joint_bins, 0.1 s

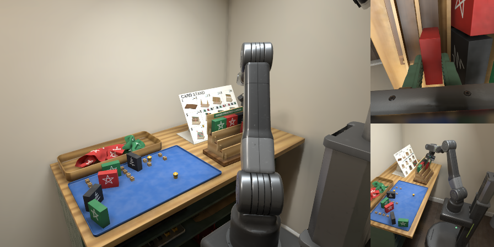R joints 45 45 59 7 69 -133, 474 -476 161, 16 -1 -99, 99 -7 16, 26. Torso joints 403. Base. Camera -268 495 618, 75 -56 -36, -60 -80 -2

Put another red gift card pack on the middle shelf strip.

128 128 128 128 128 128 84 128 128 128 128
